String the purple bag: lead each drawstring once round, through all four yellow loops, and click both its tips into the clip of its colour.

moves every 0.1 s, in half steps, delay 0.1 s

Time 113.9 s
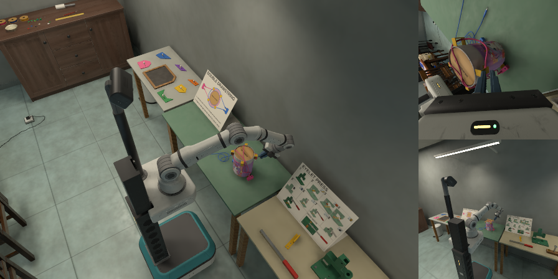C549 R576884550441579515577561481008e533793517

R492498463
R486500454500500503500
R480506473503500507500
R475514497501500508500
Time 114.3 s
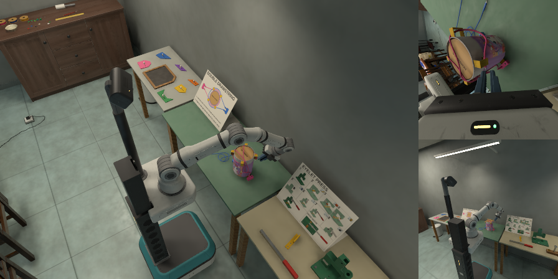C549 R574884544440579515576562481008e533791514

R474516509501500508500
R477514505503500507500
R482514504
R489512502500500503500
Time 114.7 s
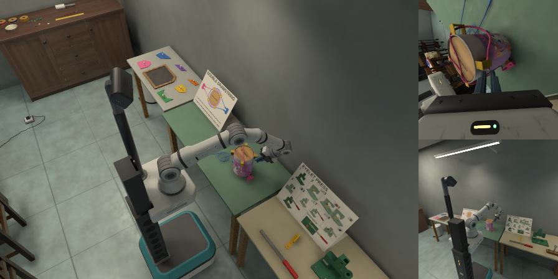C549 R570888545436575516573566482008e533791514

R493506503
hold
R498500499500500500492
hold
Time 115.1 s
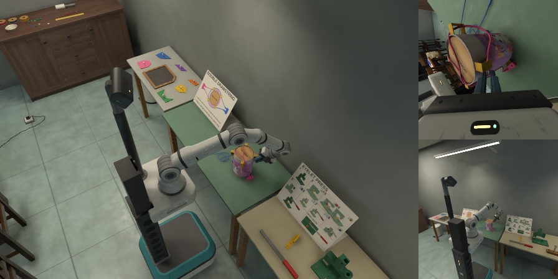C549 R568889545435574516572567482008e533792515

R500500500
hold
hold
hold
R498498486495500479500
